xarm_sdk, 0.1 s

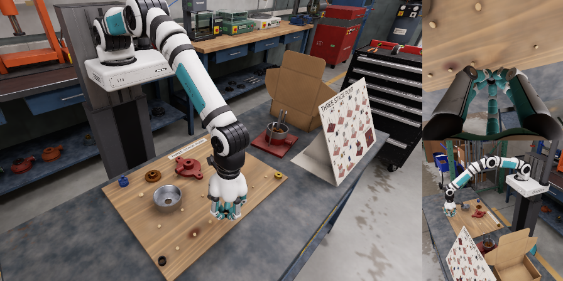R 761 -56 58, 4 0 -100, 94 35 3, 15, tips 0 -16 147, 13 -4 146, 8 11 146, -10 14 146, -18 -6 146. Base. Camera 1030 -377 609, -59 56 -59, 68 73 1
arm.set_servo_cartesian([761.2, -56.1, 58.1, 178.0, 0.9, 110.2])
arm.set_gripper_position(82)
arm.move_thumb(0.0, -16.0, 146.5)
arm.move_index(12.6, -4.0, 145.8)
arm.move_middle(8.1, 10.8, 146.5)
arm.move_ring(-9.9, 14.1, 145.7)
arm.move_little(-18.1, -6.1, 146.5)
base.move(0.0, 0.0, 0.0)

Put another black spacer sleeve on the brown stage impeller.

arm.set_servo_cartesian([748.9, -17.3, 86.3, 172.5, 3.3, 112.5])
arm.set_gripper_position(0)
arm.move_thumb(0.0, -6.0, 140.5)
arm.move_index(0.6, -1.0, 138.8)
arm.move_middle(-0.9, -1.1, 138.5)
arm.move_ring(-2.9, 4.1, 138.7)
arm.move_little(-4.1, -1.9, 138.5)
base.move(0.1, 0.0, 0.0)
